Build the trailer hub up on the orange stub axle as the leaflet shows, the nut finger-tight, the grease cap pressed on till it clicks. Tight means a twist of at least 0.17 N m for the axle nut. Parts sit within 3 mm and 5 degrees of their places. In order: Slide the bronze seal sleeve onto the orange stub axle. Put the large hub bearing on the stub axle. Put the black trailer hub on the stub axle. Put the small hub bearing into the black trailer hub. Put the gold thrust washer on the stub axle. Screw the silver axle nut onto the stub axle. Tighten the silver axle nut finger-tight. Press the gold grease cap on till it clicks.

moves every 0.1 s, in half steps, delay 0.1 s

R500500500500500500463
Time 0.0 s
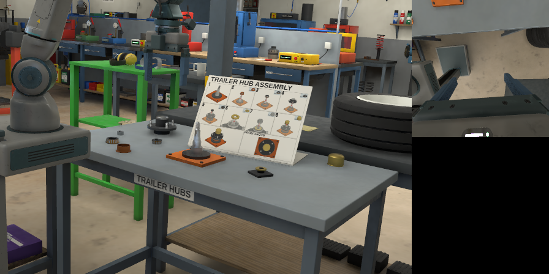C513 R472543580499600500581501442110e399457621

R493508514497500501500
R484522539495502502500
R476536566494502504500
R467546584493504506500
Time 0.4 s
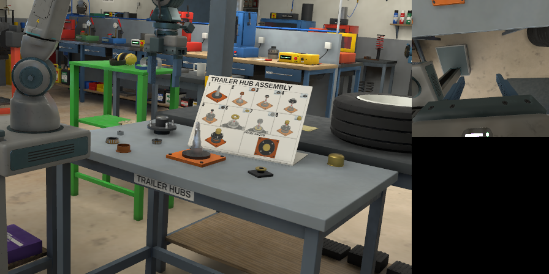C513 R470546585498600498581500441073e397456622

R465554594489504508500
R463556597489504508500
R463554597489504508500
R462554595489504508500
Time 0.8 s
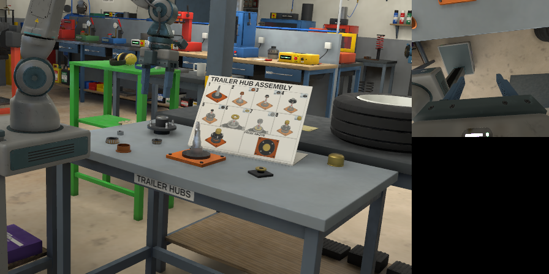C513 R462557604493599491579500439073e392455625

R464554596491504509500
R464554596491504509500
R464554596491504509500
R461554597491504509500
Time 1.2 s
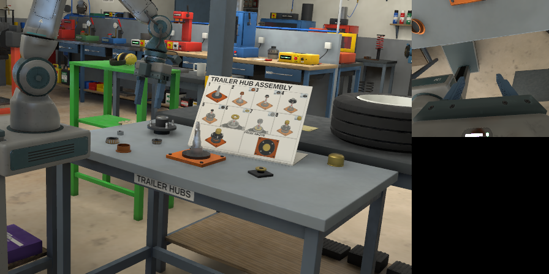C513 R455568623487598484577500437073e393455630

R463554597491504509500
R463554597491504509500
R461556597491504509500
R461556597491504509500
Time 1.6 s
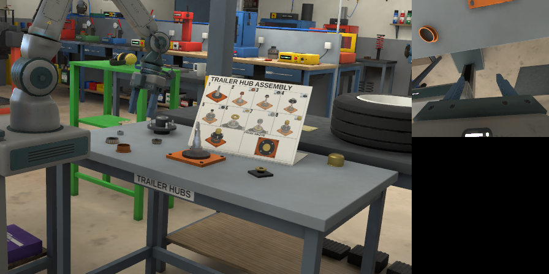C513 R447579643481595477576500435073e399458640

R464554596491504509500
R463554597491504509500
R463554597491504509500
R461554597491504509500
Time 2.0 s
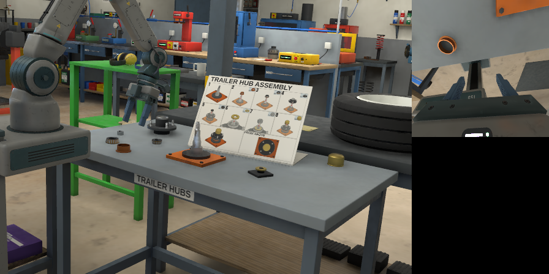C513 R439590662474592471574500433073e405464654

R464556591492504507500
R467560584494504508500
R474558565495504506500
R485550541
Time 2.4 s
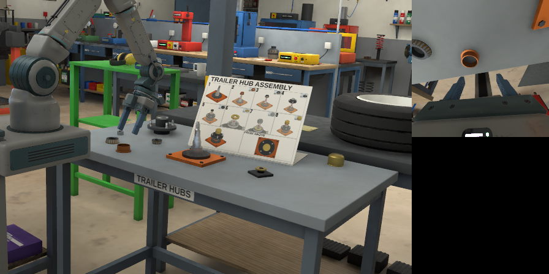C513 R432602680468589466572500430073e410474670

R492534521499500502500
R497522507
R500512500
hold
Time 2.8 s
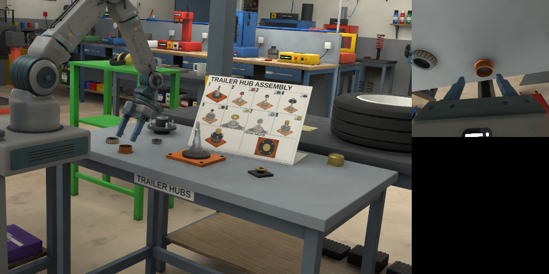C513 R430608684466588465572500430073e413481677

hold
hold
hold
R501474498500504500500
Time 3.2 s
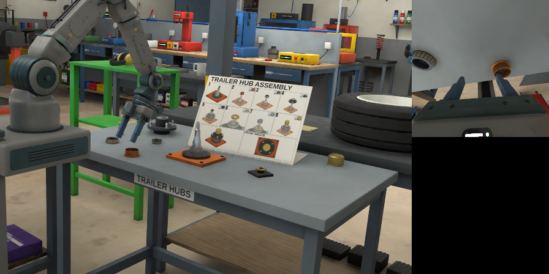C513 R430609683467588465572500430073e414481677

R503448495500508500500
R510440483500510500500
R516452470500510500500
R523476460500512500500
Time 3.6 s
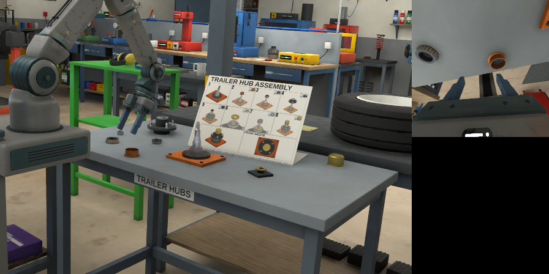C513 R431600681465588467568500427073e411476672

R525500457500512500500
R521520466500510500500
R514528480499506502500
R506526492500504500500
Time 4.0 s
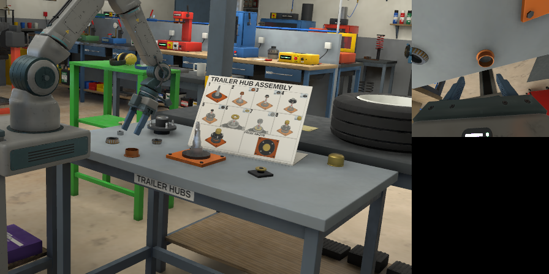C513 R436600674463588470562500422073e414475668

R501518498
R500508500
R500502500500500500500
hold
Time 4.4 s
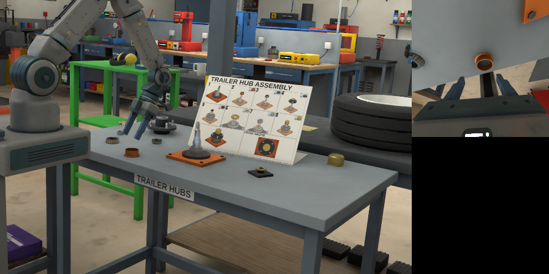C513 R436603673462588471561500421073e416477669

R500500500
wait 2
R505516494
R509532486
R510544483
R509546485500500500490
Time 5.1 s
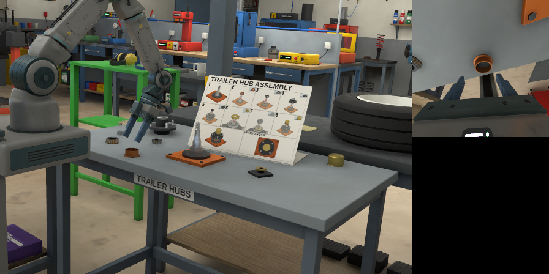C513 R437606672462588471561500421073e418479670

R507544490
R504538497
R500522500
hold
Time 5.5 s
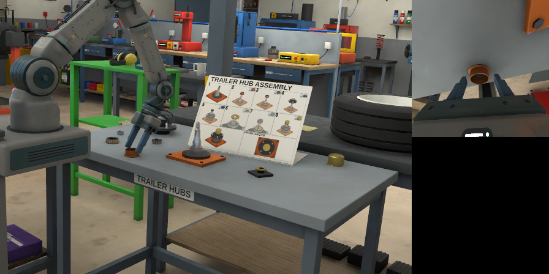C513 R438615670462588471561500421063e424485672

hold
R500498500500500500460
R500500500500500500460
R500500500500500500490
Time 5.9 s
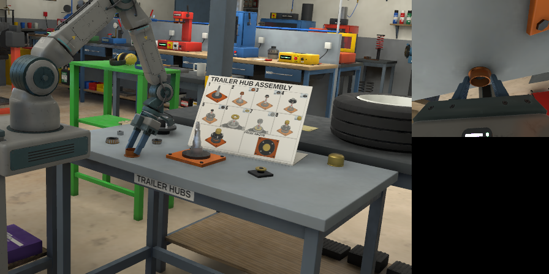C513 R438616670462588471561500421047e424485673

R500500500500500500490
R500500500500500500490
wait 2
R503472499500504500500
R509444500500508500500
R529420500500512500500
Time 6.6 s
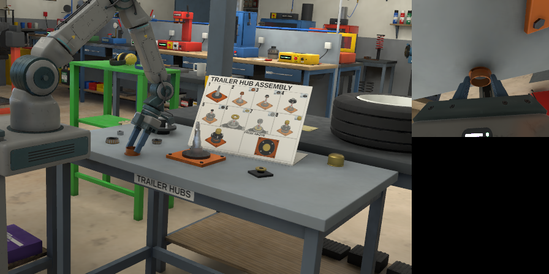C513 R439613670461588471560500420047e423484672

R549414499500514500500
R572420498500514500500
R585430498500512500500
R593442500499512502500
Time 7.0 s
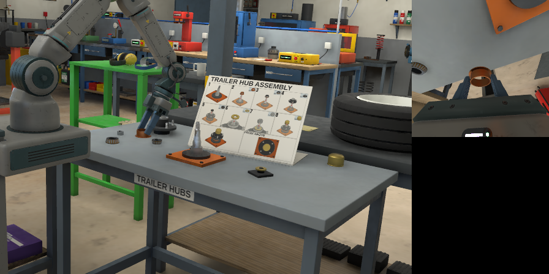C513 R450596670459588475552500415047e420477665

R599450500499512502500
R602456500500512500500
R602456500501510498500
R602456500500510500500
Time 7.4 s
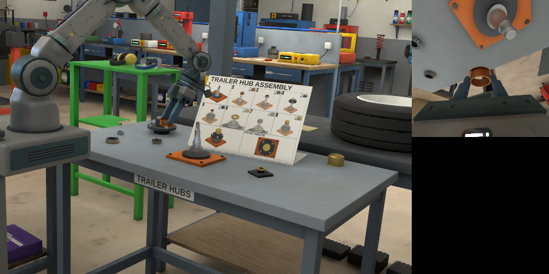C513 R470586670457588479545500411047e427481662

R599458500500512500500
R593464500500512500500
R582472499500510500500
R558492499500506500500
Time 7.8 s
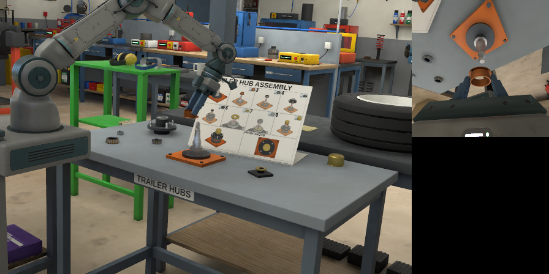C513 R490578671455588482538500407047e437489661

R536512499500504500500
R513518500
R504514500
hold
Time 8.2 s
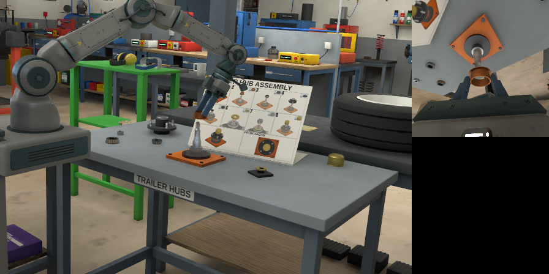C513 R496580670455587483535500406047e443496660

R499502502
hold
hold
hold
R492514503
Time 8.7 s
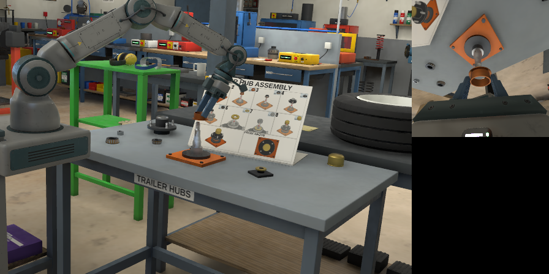C513 R496580671455588483535500406047e443497661

R487530505
R489548504
R496558503
R500564500
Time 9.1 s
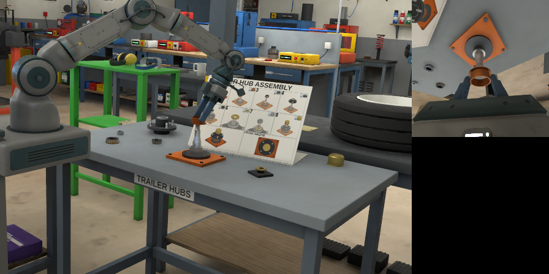C513 R494586671455588483535500406047e443498662

R500564500e513532515
R500562500
R502560501
R502546501
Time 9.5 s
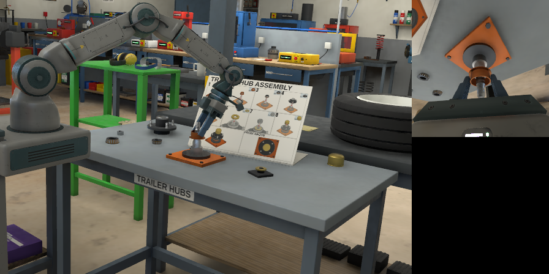C513 R494599671455587483535500406047e446504664

R500530500
R500522500
R500524500
R502528501
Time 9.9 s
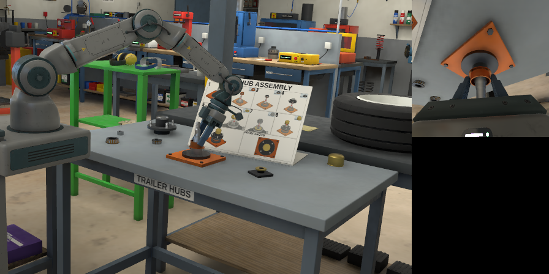C513 R494606671454587483535500406047e448508665

R502528501
R502518501
hold
hold
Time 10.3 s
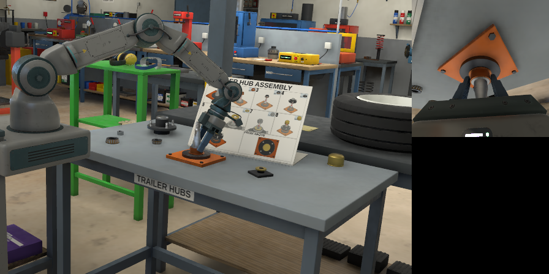C513 R494611671454587483535500406047e449511665

R500500500500500500500
hold
hold
hold
R500500500500500500516
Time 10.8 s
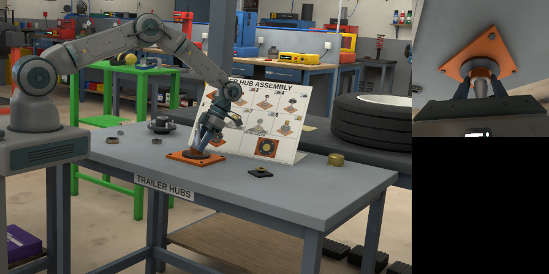C513 R494611671454587483535500406047e449511665

hold
hold
R500500500
R500490500500498500500
R502462501499494497500
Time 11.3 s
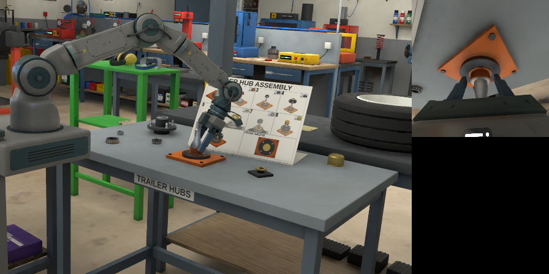C513 R494611671454587483535500406063e449511665

R500428500499488497500
R500398500501482498500
R496388500500480500500
R489390504499480502500
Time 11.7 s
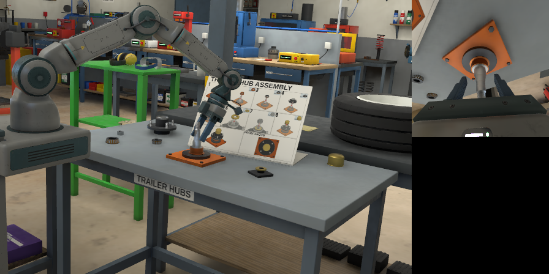C513 R494599671457588480542500409063e445503665

R477410511500480500516
R459444521503480495500
R441478532507480490500
R420508542508480488500
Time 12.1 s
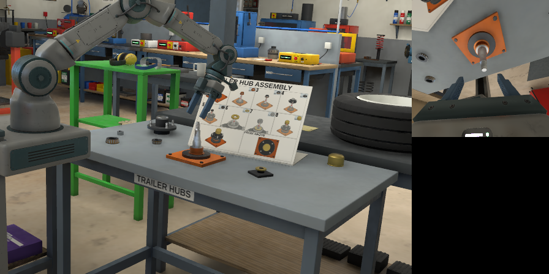C513 R490581674462589475555500416079e436491664

R408528549510480487500
R399538554510480487500
R399538554512480488500
R401538555512480488500
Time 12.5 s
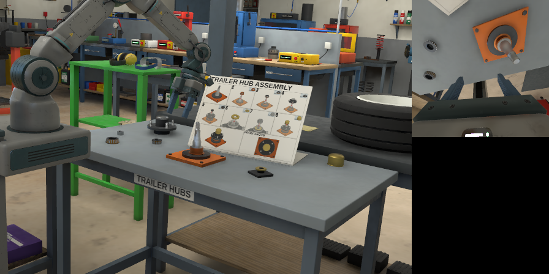C513 R472585683473593476566500425079e422479666

R402538553513480486500
R399538554515480487500
R399538554514480489500
R399538554514480489500
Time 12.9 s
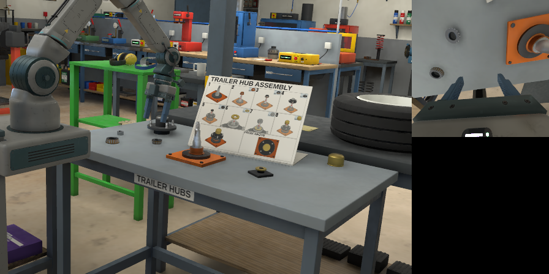C513 R452593693485597482576500435079e410473667

R399538554514480489500
R397538553515480492500
R402540553515480492500
R405546552515482492500
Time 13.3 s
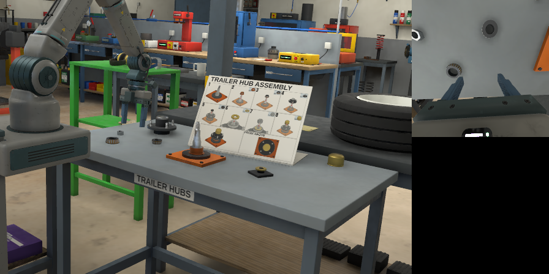C513 R431600704494599490585500447079e401470671

R417548545514484493500
R442544530511488496500
R470536517505492498500
R488526507
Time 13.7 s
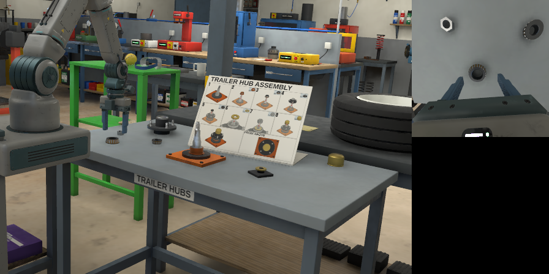C513 R415610713500600499590500456079e395473677

R496518503
R500508500
hold
hold
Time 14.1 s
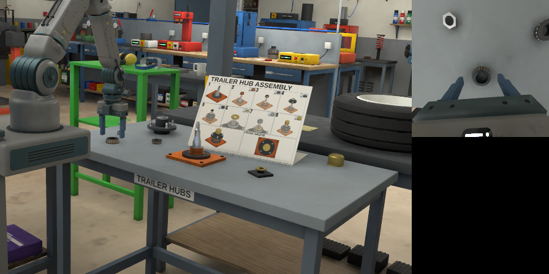C513 R413614714500600500591500458079e395475680

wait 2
R501502498
R501506498
R502510496
R502510496
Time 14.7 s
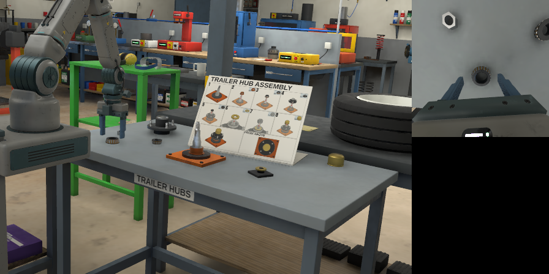C513 R413614713500600500591500458079e396475681

R503510495500500500490
R502512496
R501512498
R500512500
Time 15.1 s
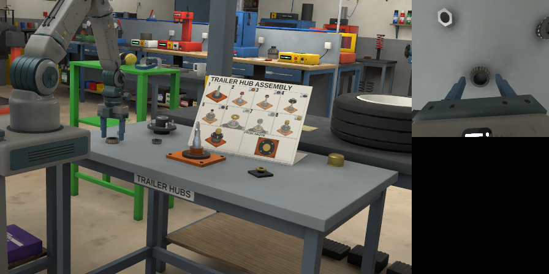C513 R414616713500600500591500458069e397477682

R500512500
R500512500
R500512500
R500512500
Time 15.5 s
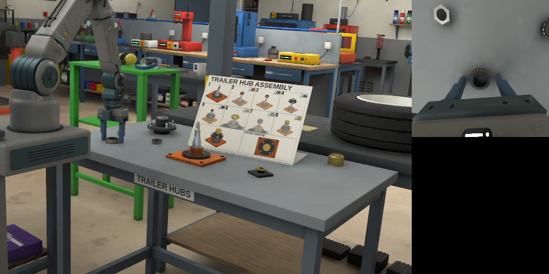C513 R414619713500600499591500458069e398478683

R500512500
R500500500
hold
hold
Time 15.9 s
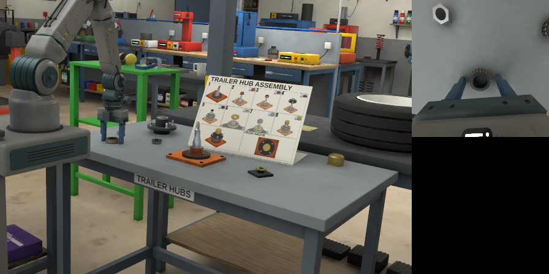C513 R414619713500600500591500458069e398479684

hold
hold
hold
R501500498500500500460
R501500498500500500460
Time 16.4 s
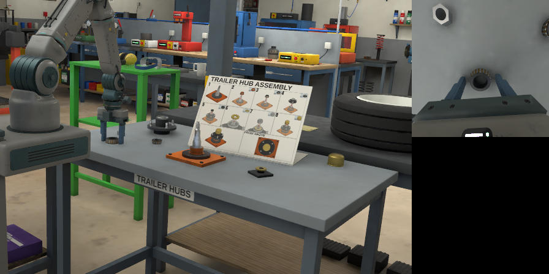C513 R414619713500600500591500458069e398479684

R502500501500500500460
R500500500500500500490
R500500500500500500490
R500500500500500500490
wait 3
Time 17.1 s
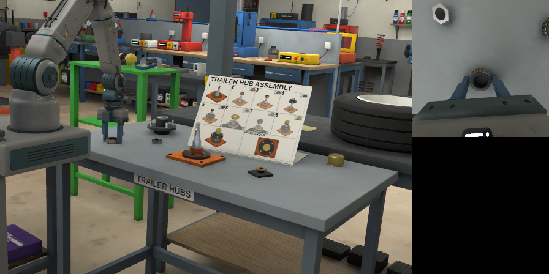C513 R414619713500600500591500458053e398479684

hold
R503472499501508498500
R509444495503516499500
R527422484503522499500
R549420470500526500500
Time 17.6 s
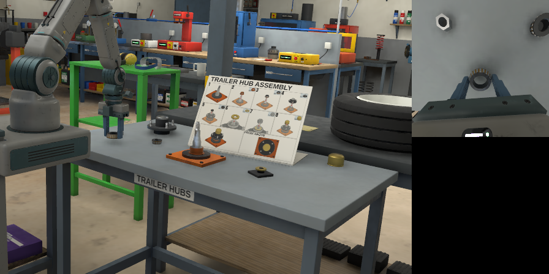C513 R415612712500600501587500452053e396475680

R573428464499526502500
R584440458499524502500
R594456451500522500500
R597464449500522500500
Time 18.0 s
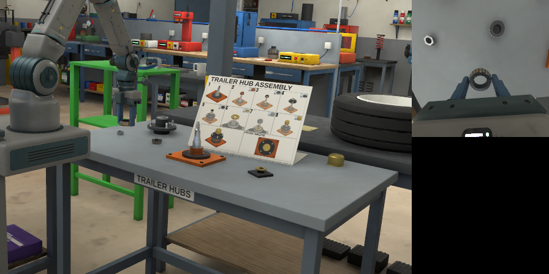C513 R430599705500600500578500437053e397467668

R597468449500522500500
R599470449498522499500
R597470449498522499500
R597470449500522500500
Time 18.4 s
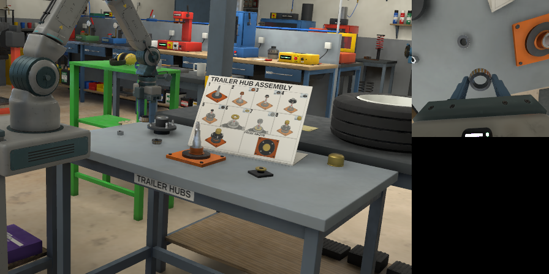C513 R449592695500600500567500426053e403466661

R597470449501522498500
R597470449501522498500
R596470450500524500500
R597470449500524500500
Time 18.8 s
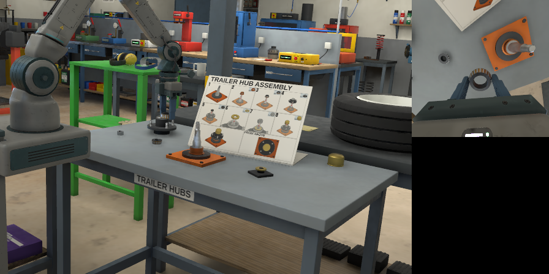C513 R469586684500600501555500416053e410467657

R597470449498522499500
R591474452498520499500
R576486461500518500500
R556506471501514498500
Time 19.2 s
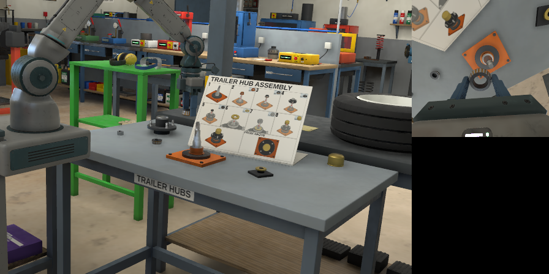C513 R488581675500600500541500409053e418471655

R533534482501508498500
R517554492
R505558498
R502546501
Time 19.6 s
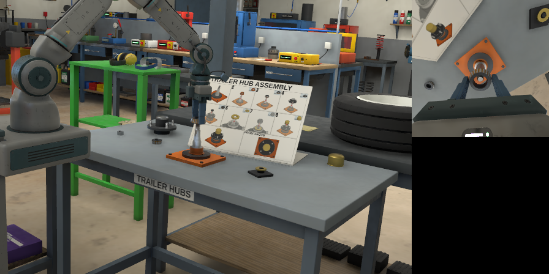C513 R495589671500600500536500407053e425476655

R499530502
R498518499
R500508500
hold
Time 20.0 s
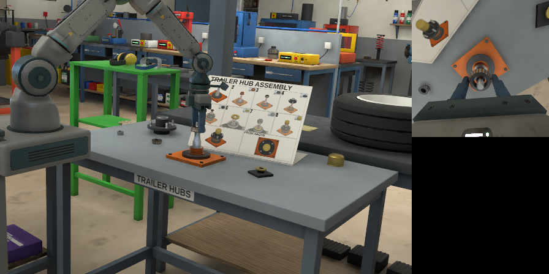C513 R495595672501600500536500407053e428479656

hold
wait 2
R498518499
R496536498
R496546498
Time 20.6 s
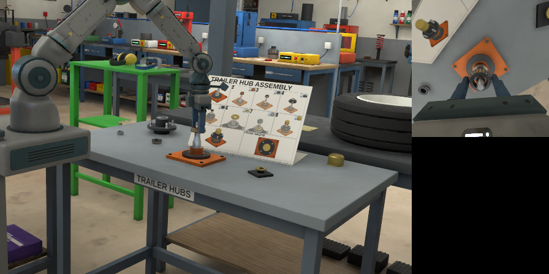C513 R495596672501600500536500407053e429479657

R500540500
R500536500
R500532500
R500520500
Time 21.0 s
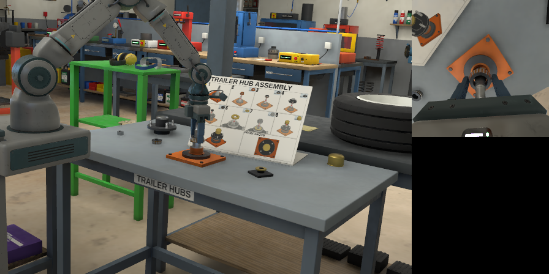C513 R494604671500600500536500407053e433483658

hold
hold
hold
R500500500500500500516
hold
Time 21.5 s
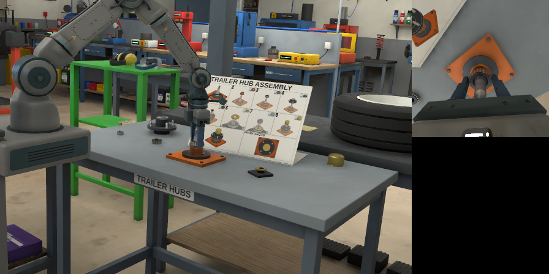C513 R494607671501600500536500407053e434485658

hold
hold
R500484500500498500500
R500458500500492500500
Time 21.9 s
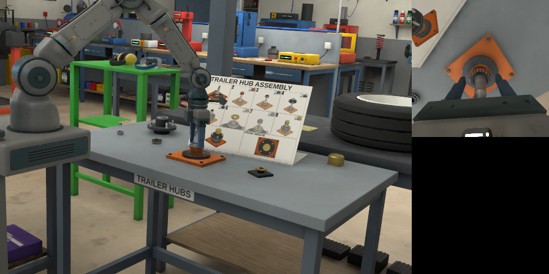C513 R494607671501600500536500407069e434485658

R500426500500486500500
R498402499500482500500
R497396505500480500500
R493404514499478502500
